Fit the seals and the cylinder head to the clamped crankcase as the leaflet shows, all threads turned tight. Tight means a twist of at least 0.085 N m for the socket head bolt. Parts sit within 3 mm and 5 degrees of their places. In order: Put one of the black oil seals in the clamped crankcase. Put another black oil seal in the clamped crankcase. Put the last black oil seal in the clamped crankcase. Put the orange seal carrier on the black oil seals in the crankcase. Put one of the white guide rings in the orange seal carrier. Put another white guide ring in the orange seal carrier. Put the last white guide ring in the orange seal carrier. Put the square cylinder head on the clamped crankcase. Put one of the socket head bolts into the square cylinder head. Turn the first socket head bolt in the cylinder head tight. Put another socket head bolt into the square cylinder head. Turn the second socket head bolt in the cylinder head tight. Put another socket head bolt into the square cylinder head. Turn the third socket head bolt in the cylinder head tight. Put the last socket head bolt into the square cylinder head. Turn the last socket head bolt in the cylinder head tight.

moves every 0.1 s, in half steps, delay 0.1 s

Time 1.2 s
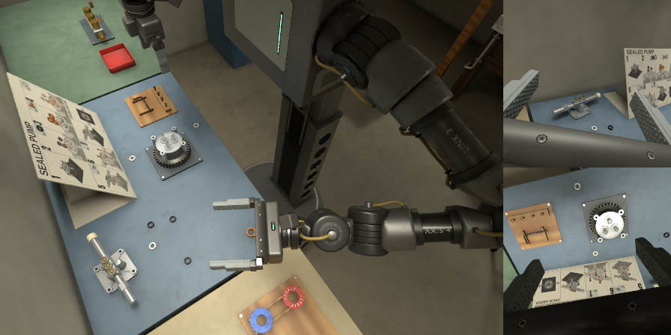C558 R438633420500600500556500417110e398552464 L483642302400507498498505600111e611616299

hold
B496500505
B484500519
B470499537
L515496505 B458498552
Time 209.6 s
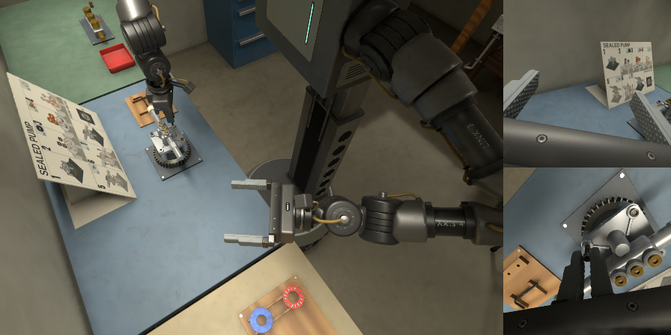C558 R438686413500600500510500401009e418581459 L490641315401507508508505600111e617615298

R500512500
R500512500
R500512500
R500512500
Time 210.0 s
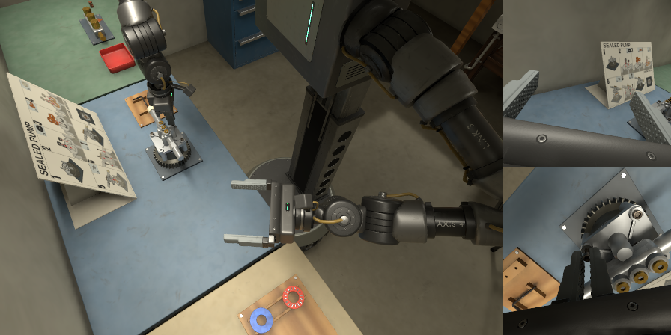C558 R438688413500600500510500401009e418583459 L490641315401507508508505600111e617615298

R500512500
R500510500
R500508500
hold
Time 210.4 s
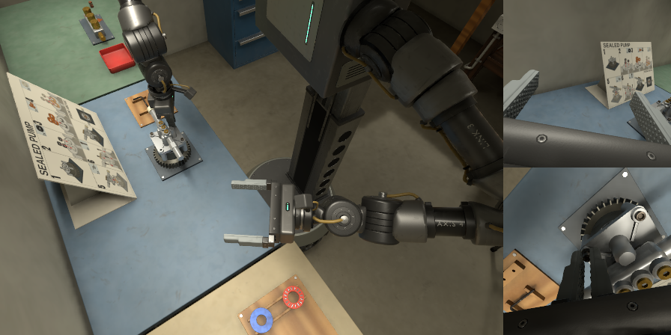C558 R438690413500600500510500401009e418585458 L490641315401507508508505600111e617615298

hold
hold
R500504500500548500500e500508500
R500504500500598500500
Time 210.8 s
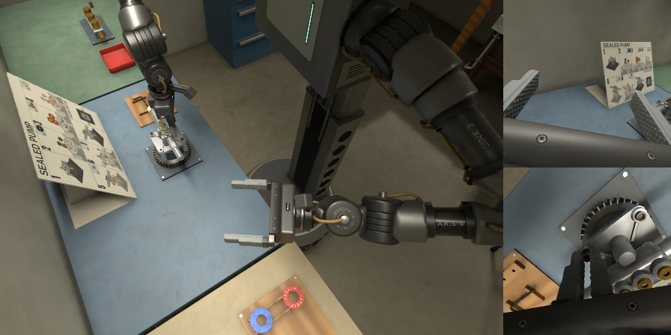C558 R438690413500600500499500400009e418585459 L490641315401507508508505600111e617615298

R500504500500622500500
R502504499500624500500
R503504501500626500500
R503504501500626500500e497522508
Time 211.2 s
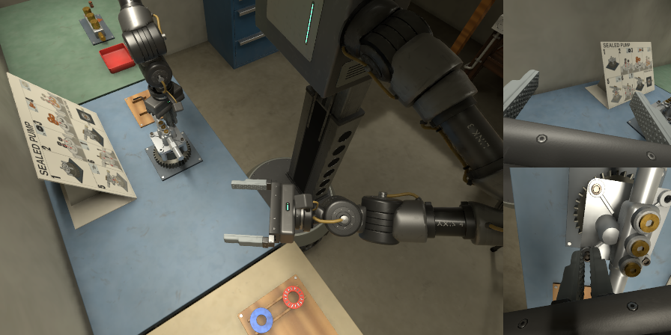C558 R438690412500600500424500436009e417590460 L490641315401507508508505600111e617615298

R503504501499626498500
R503504501499626498500
R503504501499626498500
R503504501501626497500
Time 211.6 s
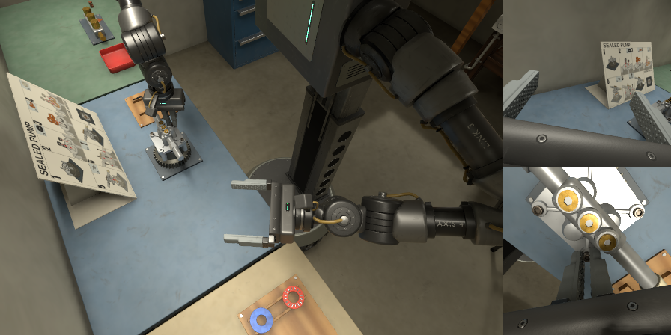C558 R438690412500600500402500517009e417594463 L490642315401507508508505600111e617615298

R503504501501628497500e500516500
R503504501500626500500e501496493
R503504501500626500500
R504504500500626500500
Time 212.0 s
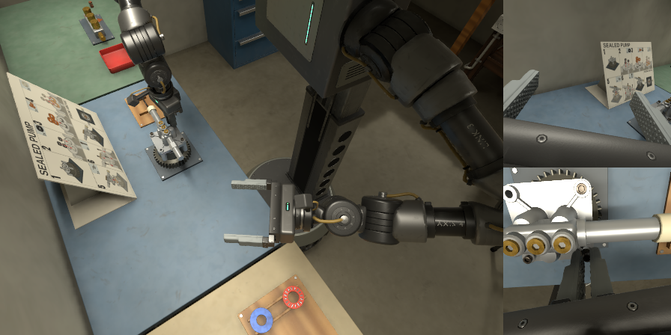C558 R438690412499600500451500587009e417595463 L490641315401507508508505600111e617615298

R504504500499626498500e500502500
R504504500499626498500
R504504498501626497500e501504497
R504504498501626497500e501496493
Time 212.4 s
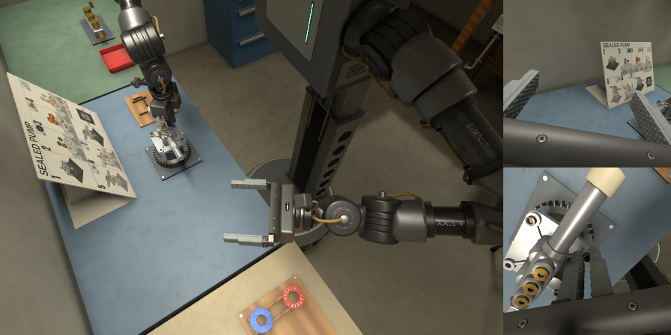C558 R438690413499600500526500596009e417596463 L490641315401507508508505600111e617615298

R504504498499624498500
R504504498500624500500e499512507
R504504498500626500500e501500497
R502504499500626500500
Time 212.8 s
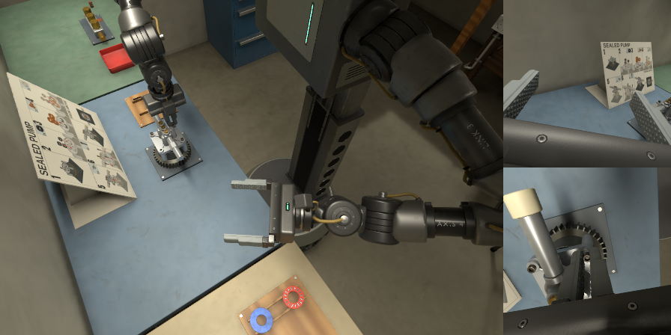C558 R438690413500600500595500531009e417596463 L490641315401507508508505600111e617615298

R502504499499626498500e499510507
R502504499499626498500e499500503
R502504499500626500500e500496500
R502504499500616500500
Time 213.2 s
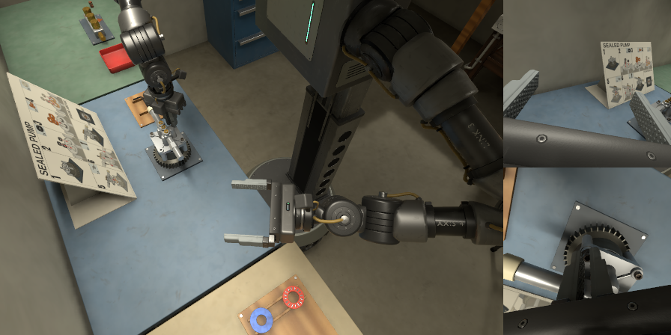C558 R438690413500600500584500446009e417596463 L490641315401507508508505600111e617615298

R502504499500576500500
R502504499500532500500
hold
hold
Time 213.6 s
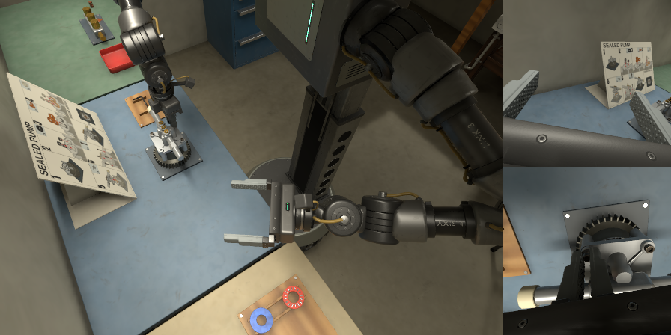C558 R438690413500600500562500421009e417597463 L490641315401507508508505600111e617615298

R500500500
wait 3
R500500500500500500510
R500500500500500500503
R500500500500496500500
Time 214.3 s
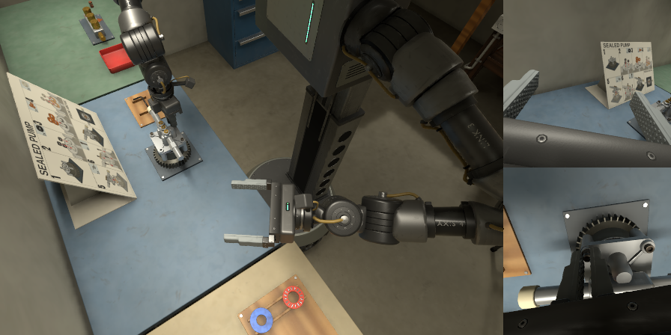C558 R438690413500600500562500421017e417597463 L490641315401507508508505600111e617615298

R500502500500460500500
R500502500499412498500
R500502500499382498500e501484493
R500502500500376500500
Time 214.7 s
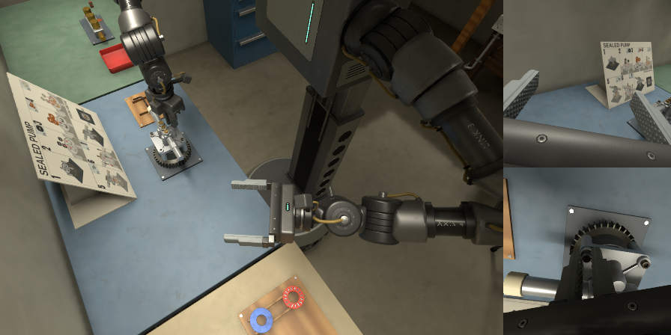C558 R438691413500600500587500451012e417597463 L490641315401507508508505600111e617615298

R502502499498372501500e502476490
R500500500500374500500
R500498500500374500500
R500500500500374500500e503474488
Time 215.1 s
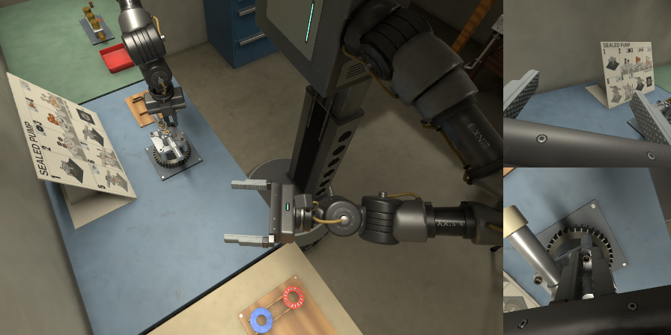C558 R438691412500600500588500547012e417591461 L490641315401507508508505600111e618615298

R501500502500372500500
R501500502500374500500
R501500502500374500500
R500500500500372500500e504474490
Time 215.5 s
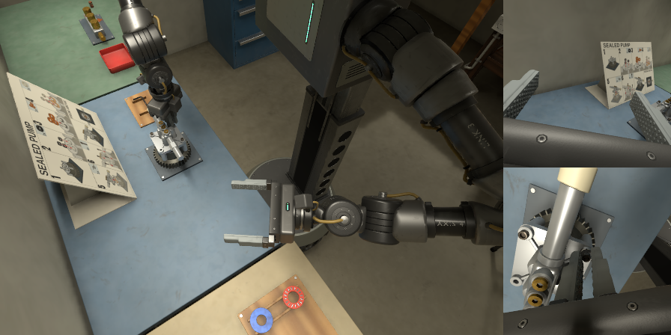C558 R438691413500600500518500598012e418587458 L490641315401507508508505600111e617615298

R498500501500372500500
R500500500499372498500e501488497
R500500500499374498500
R500500500498374501500
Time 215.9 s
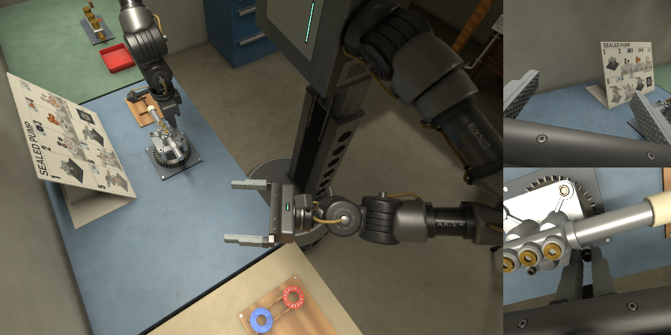C558 R438691413501600500434500575012e419584457 L490641315401507508508505600111e618615299

R500500500498372501500e499502503
R500500500500372500500
R500500500500374500500e499508503
R500500500500374500500
